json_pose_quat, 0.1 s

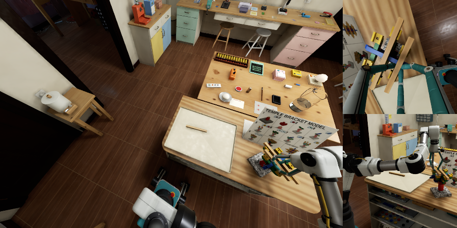R 572 -464 210, 4 -4 -100, -74 67 -5, 10, tips 0 -19 200, 9 4 198, -2 5 198. Base. Camera 219 22 933, 41 25 -88, 50 -87 -1
{"arm": {"position": [0.572, -0.464, 0.210], "rotation": [0.009, -0.406, 0.914, -0.025], "gripper": 0.010, "thumb": [0.000, -0.019, 0.200], "index": [0.009, 0.004, 0.198], "middle": [-0.002, 0.005, 0.198]}, "base": [0.000, 0.000, 0.000]}

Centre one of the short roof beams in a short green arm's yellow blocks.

{"arm": {"position": [0.572, -0.466, 0.206], "rotation": [0.005, -0.402, 0.915, -0.029], "gripper": 0.000, "thumb": [0.000, -0.007, 0.196], "index": [0.009, 0.000, 0.197], "middle": [0.001, -0.008, 0.195]}}
